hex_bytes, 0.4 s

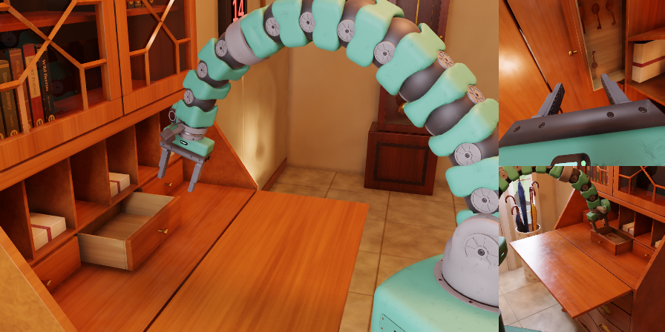R -169 442 1121, -30 95 10, -90 -32 29, 70. Camera 604, 0 34 94, 100 0 0

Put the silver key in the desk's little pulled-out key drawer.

7FF7D97DE8008008005E1
